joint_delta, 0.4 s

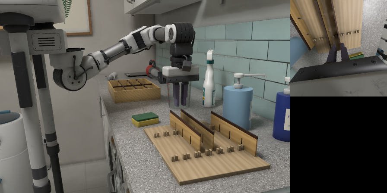R joints -23 111 82 111 67 90 -1, 596 -258 1033, -1 1 -100, -100 -3 1, 14. Torso joints 629. Base. Camera 290 -968 1248, 24 94 -24, 97 -26 -3

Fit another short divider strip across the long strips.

R620496539419519491497500 B500500500
